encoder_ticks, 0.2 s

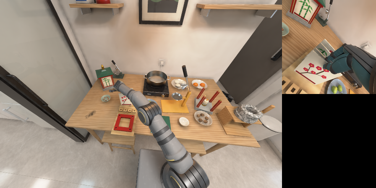R joints -37 63 9 44 -41 50 59, 589 373 183, 0 0 -100, 100 0 0, 0, tips 13 35 104, 20 43 106, 6 44 105. Torso joints 565. Base. Head 6 46. Camera 20 168 788, 69 7 -72, 10 -100 0
1631,2763,2150,2545,1587,2616,2718,0,13,35,104,20,43,106,6,44,105,565,0,0,2048,2113,2570

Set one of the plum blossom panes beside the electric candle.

1642,2658,2131,2704,1575,2569,2766,0,20,75,73,13,19,92,2,23,90,565,0,0,2048,2113,2570
